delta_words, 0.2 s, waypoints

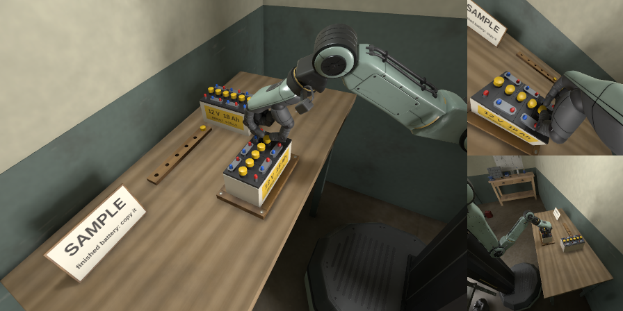R 45 429 495, 0 100 0, -84 0 54, 4, tips 23 37 129, 25 68 132, 8 53 80, -14 50 71. Base. Camera 539, -6 70 71, 100 9 0

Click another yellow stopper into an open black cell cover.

R right 1 down 3 tipaway 0 close 4t500504498i501495498m500500500r500500500 B500500500
